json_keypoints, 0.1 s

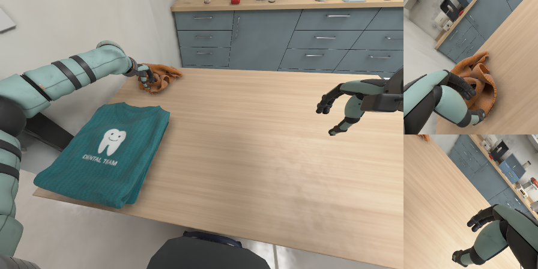R 476 -214 171, 0 0 -100, 100 1 0, 49, tips 12 9 104, 18 70 105, 3 70 105. L 731 346 54, 10 0 -100, -100 0 -10, 29, tips 13 -20 104, 17 -60 105, 3 -62 104. Base. Head 9 36. Camera 238 14 405, 57 13 -81, 16 -99 -5
{"right": {"points": [475.9, -214.8, 290.7, 441.2, -214.6, 170.8, 509.9, -214.1, 170.6], "thumb": [12.3, 8.5, 104.4], "index": [17.6, 70.0, 105.3], "middle": [3.2, 69.8, 105.4]}, "left": {"points": [718.9, 345.6, 173.8, 706.3, 345.7, 52.0, 754.7, 345.6, 56.7], "thumb": [13.2, -20.0, 103.6], "index": [17.3, -60.2, 104.5], "middle": [3.4, -62.3, 104.5]}, "base": [0.0, 0.0, 0.000], "head": [0.165, 0.636]}

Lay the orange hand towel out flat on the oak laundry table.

{"right": {"points": [475.9, -214.7, 290.6, 441.3, -214.6, 170.7, 509.9, -214.0, 170.6], "thumb": [12.2, 8.3, 104.5], "index": [17.7, 70.3, 105.6], "middle": [3.5, 70.2, 105.1]}, "left": {"points": [718.5, 345.1, 160.8, 711.2, 344.8, 39.1, 753.1, 344.7, 43.9], "thumb": [13.2, -21.3, 103.2], "index": [17.3, -59.2, 105.3], "middle": [3.4, -60.0, 105.1]}}
